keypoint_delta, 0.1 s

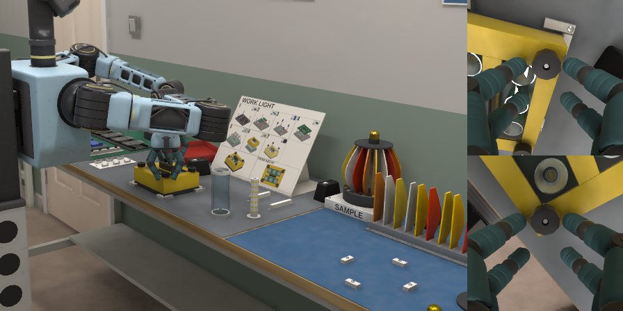R -190 528 1732, 0 100 0, 99 0 16, 31, tips 19 -24 132, 19 23 131, -19 23 131, -19 -23 131. L -190 528 1906, 0 100 0, 60 0 80, 31, tips 19 23 131, 19 -24 131, -19 -23 131, -19 23 131. Base. Camera 604, 1 26 97, 100 -2 0

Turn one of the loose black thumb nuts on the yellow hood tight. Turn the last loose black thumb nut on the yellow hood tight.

R500500500511501503489501499t500506499i500495500m500495500r500504500 L501500501486500482513500518t500494500i500506500m500505500r500495500 B500500500
